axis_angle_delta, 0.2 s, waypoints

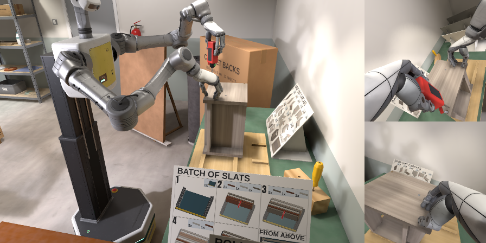R 683 -70 1076, 4 36 -93, 100 -2 3, 24, tips 15 31 134, 24 70 136, 7 71 135, -11 71 131. L 676 125 1225, 3 -1 -100, -82 57 -3, 35, tips 12 -13 136, 26 -63 136, 6 -65 139, -11 -51 131. Base. Camera 807 -1200 1509, -20 87 -45, 98 21 -3

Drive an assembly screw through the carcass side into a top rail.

right position: 0.0 0.1 -1.5; rotation: 0.46 0.89 0.00 2.0; gripper: 2.3; thumb: 0.0 0.0 0.0; index: 0.0 0.0 0.0; middle: 0.0 0.0 0.0; ring: -0.2 1.0 0.4
left position: 0.2 -0.1 0.1; rotation: 0.24 0.24 0.94 0.3; gripper: 2.1; thumb: 0.1 -4.8 -1.1; index: -0.6 2.9 -1.4; middle: 0.0 1.7 -0.8; ring: 0.0 0.1 -0.1
base: -0.1 0.0 0.0
